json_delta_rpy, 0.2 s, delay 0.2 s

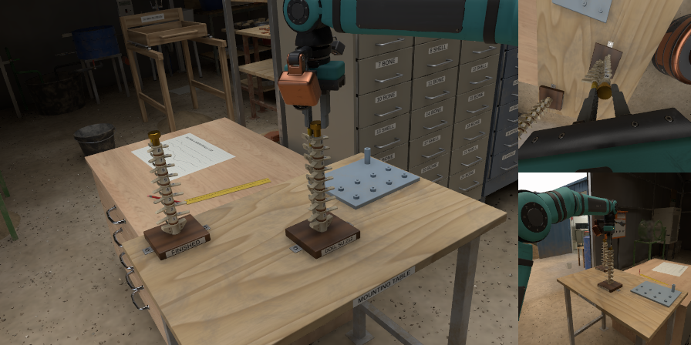R 841 17 290, 0 0 -100, -98 -22 0, 25. Camera 338 740 605, 62 -66 -43, -76 -65 -10

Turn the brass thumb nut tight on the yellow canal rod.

{"arm": {"position": {"x": -0.1, "y": -0.6, "z": -0.1}, "rotation": {"roll": 0.0, "pitch": 0.0, "yaw": -23.3}, "grip": 0.00}}
